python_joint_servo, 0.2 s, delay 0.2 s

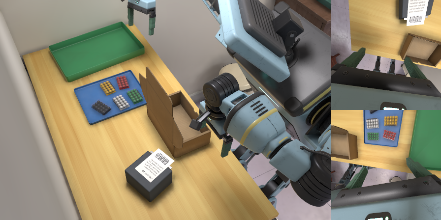R joints 65 103 -11 103 115 -98 -5, 380 -515 242, 18 18 -97, 32 -94 -11, 110. L joints 146 29 -86 107 -64 98 -99, 422 91 238, 0 0 -100, 0 -100 0, 110. Torso joints 365. Base. Camera 832 587 1086, -30 -59 -75, -89 46 -1
right.servo_j([1.128, 1.792, -0.192, 1.800, 2.000, -1.716, -0.082])
right.gripper.move(0.110)
left.servo_j([2.542, 0.501, -1.509, 1.865, -1.112, 1.711, -1.732])
left.gripper.move(0.110)
torso.move(0.365)
base.move(0.000, 0.000, 0.000)

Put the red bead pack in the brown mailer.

right.servo_j([1.359, 1.612, -0.456, 1.721, 1.852, -1.769, -0.390])
left.servo_j([2.543, 0.501, -1.509, 1.864, -1.112, 1.713, -1.733])
